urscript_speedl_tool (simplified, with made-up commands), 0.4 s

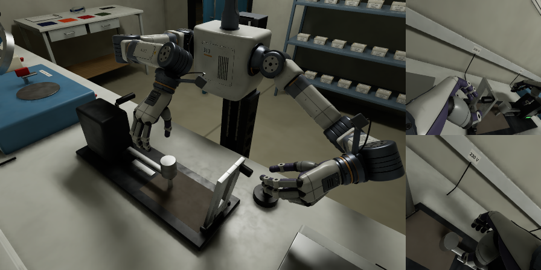R -122 423 540, 0 100 0, -62 0 -79, 61, tips 15 9 125, 21 85 125, 4 85 125, -12 86 122, -27 84 110. L 160 409 394, -75 42 52, 57 1 82, 30, tips 15 -24 124, 24 -69 125, 6 -69 125, -10 -40 67, -21 -39 60. Camera 625, 1 60 80, 100 -1 0

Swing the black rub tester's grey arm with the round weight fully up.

right: speedl(in_tool([0.057, -0.011, 0.134, 0.01, -0.01, 0.02]), a=5)
right: rq_move(92)
right: set_thumb([0.000, 0.000, 0.000])
right: set_index([0.000, 0.000, 0.000])
right: set_middle([0.000, 0.000, 0.000])
right: set_ring([0.000, 0.000, 0.000])
right: set_little([0.000, 0.000, 0.000])
left: speedl(in_tool([0.017, -0.027, 0.064, 0.02, 0.73, -0.02]), a=5)
left: rq_move(173)
left: set_thumb([0.000, 0.000, 0.000])
left: set_index([0.000, 0.000, 0.000])
left: set_middle([0.000, 0.000, 0.000])
left: set_ring([0.000, 0.000, 0.000])
left: set_little([0.000, 0.000, -0.003])
